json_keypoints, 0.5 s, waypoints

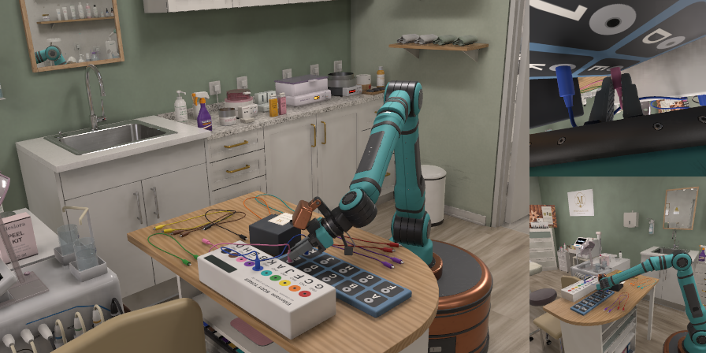R 861 97 44, 58 -58 -57, 71 70 1, 12. Base. Camera 1858 1048 740, -65 -69 -32, -71 70 -6
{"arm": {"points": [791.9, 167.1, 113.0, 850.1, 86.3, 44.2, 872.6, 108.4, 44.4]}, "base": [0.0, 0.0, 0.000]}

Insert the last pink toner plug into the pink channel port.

{"arm": {"points": [791.8, 166.6, 115.5, 844.4, 80.9, 46.0, 877.5, 113.6, 46.2]}, "base": [-0.1, 0.1, 0.000]}
